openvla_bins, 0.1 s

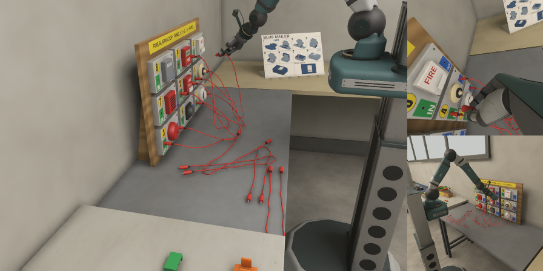R 81 -379 1460, -82 54 20, 29 9 95, 1, tips 15 36 125, 15 59 126, 6 45 63. Base. Camera 1442, -4 -89 -45

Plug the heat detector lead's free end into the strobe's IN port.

117 126 129 126 126 127 0 128 129 127 128 127 128 128 128 128 128 128 128
